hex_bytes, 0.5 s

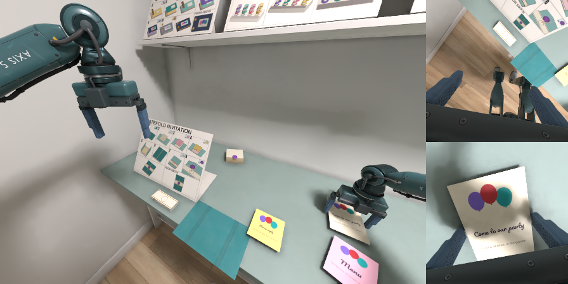R 502 508 323, 0 100 1, 85 1 -52, 109. L -230 161 325, 0 100 0, 100 0 0, 110. Base. Camera 533, 0 50 87, 100 0 0

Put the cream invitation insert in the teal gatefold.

7D57B06C480080080010A800800800800800800000800800800
